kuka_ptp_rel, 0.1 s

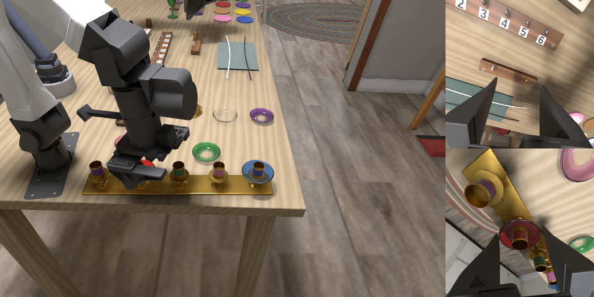R joints -26 -9 130 51 90 0, 247 -392 43, 11 -6 -99, 44 90 -1, 75. L joints 1 26 75 81 90 1, 397 296 113, -2 1 -100, -1 100 1, 75. Camera 325 -802 471, 15 72 -68, 99 -17 4

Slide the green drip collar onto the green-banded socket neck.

R: PTP_REL {A1 0.00, A2 -0.19, A3 -0.82, A4 1.31, A5 0.00, A6 0.00}
